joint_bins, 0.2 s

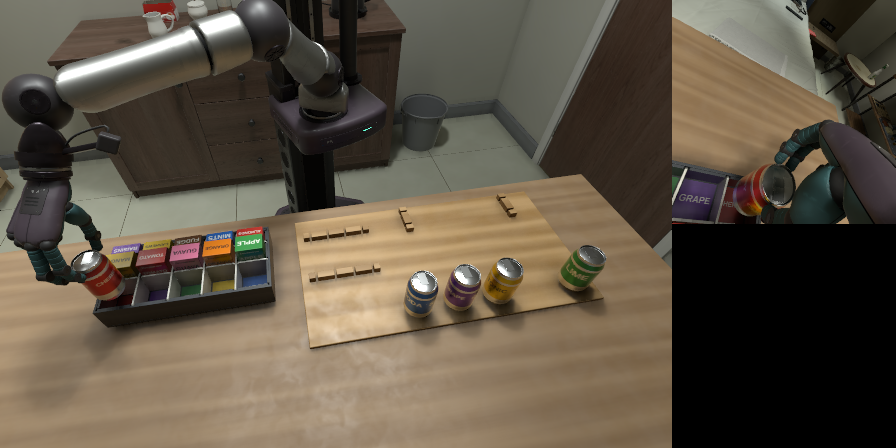R joints 47 54 -48 50 65 64 -51, 403 -608 165, 0 2 -100, 79 -61 -1, 44, tips 15 16 124, 24 75 126, 7 75 125, -10 43 56, -22 42 51. Torso joints 561. Base. Camera 905 -419 623, -59 31 -74, 49 87 -3

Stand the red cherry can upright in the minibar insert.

128 128 129 128 128 127 128 78 128 128 128 128 128 128 128 128 128 128 128 128 128 128 128 128 128 128 128
